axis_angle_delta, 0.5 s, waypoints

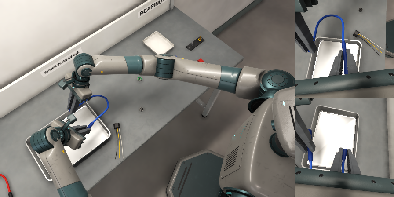R 805 74 996, 25 44 -86, 91 -42 5, 15. L 699 126 982, -1 -50 -87, -99 15 -8, 12. Base. Camera 304 306 1897, 21 -42 -89, -90 -43 -1

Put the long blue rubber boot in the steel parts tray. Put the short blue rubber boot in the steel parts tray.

right position: 0.0 0.0 0.0; rotation: 0.95 -0.02 -0.32 0.1; gripper: 0.0
left position: 0.0 -0.1 0.0; rotation: 0.73 0.32 -0.60 0.4; gripper: 0.0
base: 5.4 8.2 0.5
